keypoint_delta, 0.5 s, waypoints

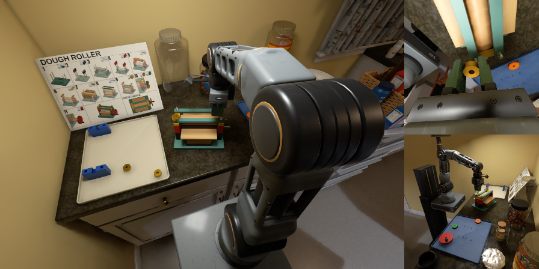R 53 418 451, 0 100 0, 10 0 99, 25. Base. Camera 602, 0 78 63, 100 0 0

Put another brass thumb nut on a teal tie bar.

R520516504504499525495499475 B500500500
